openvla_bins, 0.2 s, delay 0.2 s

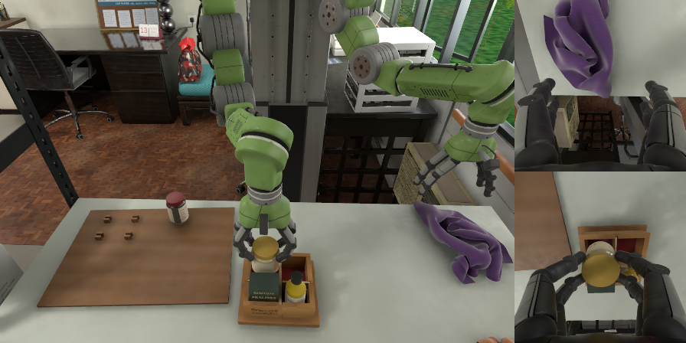R 16 158 656, 2 79 62, 100 2 -6, 41, tips 19 -28 146, 18 29 146, -18 29 146, -18 -28 146. L 466 35 770, 2 79 61, -100 -2 6, 126, tips 18 74 147, 18 -74 147, -18 -74 147, -18 74 147. Base. Camera 645, -2 -79 -61

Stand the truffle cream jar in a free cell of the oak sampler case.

128 138 136 128 128 128 53 128 128 128 128 128 128 128 128 128 128 128 128 128 128 128 128 128 128 255 128 128 128 128 128 128 128 128 128 128 128 128 128 128 128
